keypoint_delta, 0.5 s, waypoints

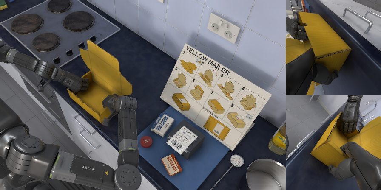R -137 1085 723, 5 99 15, -73 -7 67, 5, tips 15 40 122, 20 59 124, 5 61 123, -13 61 120, -28 64 109. L -296 1084 887, 34 71 62, -75 -18 63, 5, tips 15 -39 123, 21 -59 125, 4 -59 124, -13 -56 121, -27 -58 109. Base. Camera 1108, 1 80 61, 100 -1 0

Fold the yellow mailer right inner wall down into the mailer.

R484502496525492518531495511t502508498i500497499m500498501r500498500l500498500 L498508500506497500498496507t500486494i500509497m500503499r501503499l500500500 B500500500
